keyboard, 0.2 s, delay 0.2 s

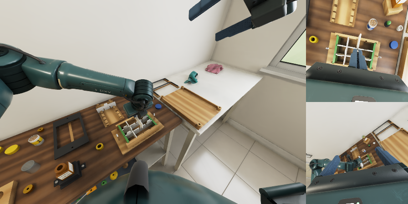R 136 22 306, -57 52 64, 82 40 41, 110. L -84 370 335, -26 90 36, 82 0 57, 3. Base. Camera 501, 0 66 75, 100 0 0

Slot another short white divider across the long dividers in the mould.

L> f1 s1 x3
